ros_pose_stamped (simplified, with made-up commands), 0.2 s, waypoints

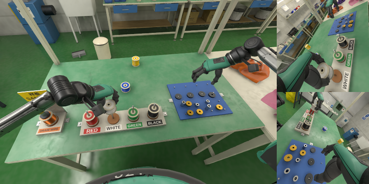R 475 -399 132, 0 1 -100, 36 93 1, 74, tips 15 2 125, 23 91 126, 7 91 125, -10 40 66, -22 39 60. L 385 71 137, 1 0 -100, -74 68 -1, 42, tips 15 -16 124, 24 -73 125, 7 -75 125, -10 -43 56, -22 -42 51. Base. Head -8 49. Camera 95 -11 569, 62 -9 -78, -13 -99 1
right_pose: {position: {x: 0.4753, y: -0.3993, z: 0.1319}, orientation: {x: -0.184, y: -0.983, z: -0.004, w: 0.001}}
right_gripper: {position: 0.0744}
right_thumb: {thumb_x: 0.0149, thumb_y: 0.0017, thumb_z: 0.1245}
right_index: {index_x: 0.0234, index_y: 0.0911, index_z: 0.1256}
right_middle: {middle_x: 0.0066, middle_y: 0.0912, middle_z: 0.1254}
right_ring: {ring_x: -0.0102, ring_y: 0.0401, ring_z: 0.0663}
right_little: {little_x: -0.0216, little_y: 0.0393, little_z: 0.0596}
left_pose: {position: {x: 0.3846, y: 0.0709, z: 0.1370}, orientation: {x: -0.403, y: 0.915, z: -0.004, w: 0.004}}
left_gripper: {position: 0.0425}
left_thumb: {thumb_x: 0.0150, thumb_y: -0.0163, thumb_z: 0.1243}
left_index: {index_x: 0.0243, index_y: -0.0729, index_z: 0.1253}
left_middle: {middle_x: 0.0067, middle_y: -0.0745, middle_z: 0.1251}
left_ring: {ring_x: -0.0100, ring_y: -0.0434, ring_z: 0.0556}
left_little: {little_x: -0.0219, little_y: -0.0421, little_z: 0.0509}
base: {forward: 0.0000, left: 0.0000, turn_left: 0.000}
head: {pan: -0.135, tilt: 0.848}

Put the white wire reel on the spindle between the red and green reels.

right_gripper: {position: 0.0746}
right_thumb: {thumb_x: 0.0149, thumb_y: 0.0018, thumb_z: 0.1245}
right_middle: {middle_x: 0.0066, middle_y: 0.0914, middle_z: 0.1255}
right_ring: {ring_x: -0.0104, ring_y: 0.0403, ring_z: 0.0657}
right_little: {little_x: -0.0210, little_y: 0.0386, little_z: 0.0590}
left_pose: {position: {x: 0.3848, y: 0.0709, z: 0.1307}, orientation: {x: -0.478, y: 0.878, z: -0.003, w: 0.004}}
left_gripper: {position: 0.0278}
left_thumb: {thumb_x: 0.0161, thumb_y: -0.0345, thumb_z: 0.1213}
left_index: {index_x: 0.0229, index_y: -0.0629, index_z: 0.1235}
left_middle: {middle_x: 0.0064, middle_y: -0.0663, middle_z: 0.1230}
left_ring: {ring_x: -0.0101, ring_y: -0.0428, ring_z: 0.0558}
left_little: {little_x: -0.0214, little_y: -0.0416, little_z: 0.0512}
base: {forward: -0.0001, left: -0.0001, turn_left: 0.000}
head: {pan: -0.137, tilt: 0.846}
